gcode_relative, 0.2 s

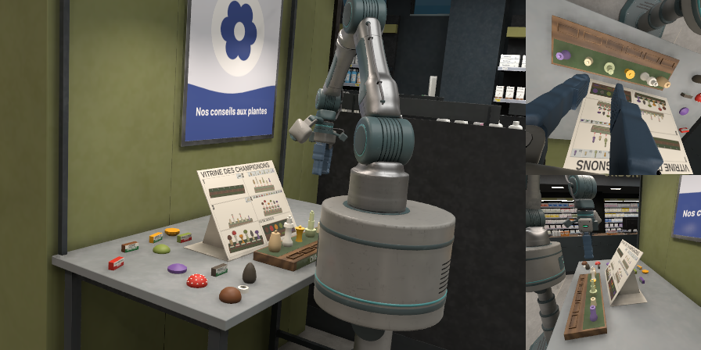R 348 -377 263, 1 12 -99, 12 99 12, 39. Base. Camera -337 1403 569, 44 -88 -17, -89 -46 7

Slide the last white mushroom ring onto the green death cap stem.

G91 G1 X-0.1 Y0.0 Z-17.3
